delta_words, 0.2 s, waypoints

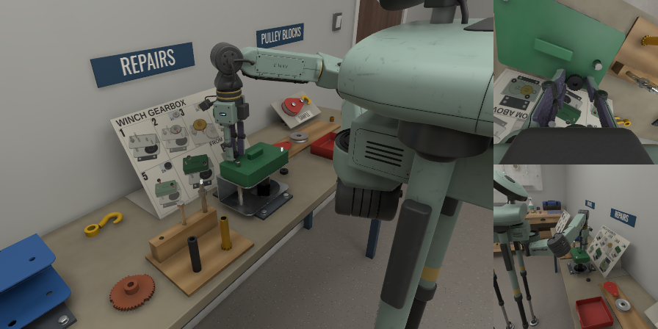R -57 372 785, 0 100 0, -38 0 -93, 36. Base. Camera 536, -3 47 88, 100 5 0

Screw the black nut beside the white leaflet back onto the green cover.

R ccw 27 B500500500
